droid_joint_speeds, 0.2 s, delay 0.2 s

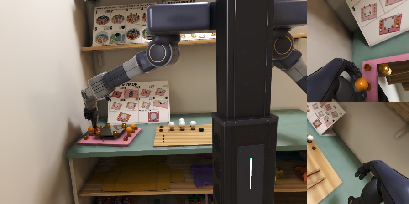R joints 89 45 -64 123 60 -85 -4, 418 -310 254, 14 4 -99, 96 26 14, 50, tips 15 14 124, 24 79 126, 6 79 125, -10 41 66, -22 39 60. L joints 60 67 -82 33 83 -40 -20, 586 582 63, 0 0 -100, -98 -22 0, 30, tips 16 -23 124, 24 -69 125, 6 -67 124, -10 -43 56, -22 -42 51. Torso joints 619. Base. Camera -800 316 460, 98 -6 -20, -8 -100 -6

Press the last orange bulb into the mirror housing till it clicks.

[0.01, -0.01, 0.00, 0.00, 0.00, 0.00, -0.01, 0.48, 0.000, 0.000, 0.000, 0.000, 0.000, 0.000, 0.000, 0.000, 0.000, 0.000, 0.000, 0.000, 0.000, 0.000, 0.000, 0.29, 0.23, -0.32, 0.71, -0.04, -0.16, 0.44, 0.56, 0.000, 0.031, 0.005, -0.003, -0.017, 0.000, 0.000, -0.027, 0.005, 0.000, 0.006, 0.021, -0.002, 0.002, 0.012, 0.002, 0.000, 0.000, 0.00]
